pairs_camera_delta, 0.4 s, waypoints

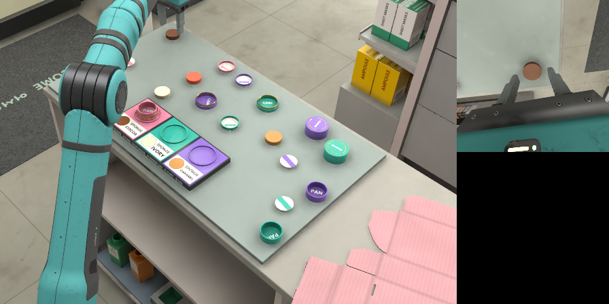R -165 -368 1698, -2 70 71, -77 -47 44, 58. Base. Camera 1014, 2 -70 -72

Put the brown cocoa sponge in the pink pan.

position x=+1 y=+12 z=+13 | base forward=+0 left=+0 turn_left=+0.0
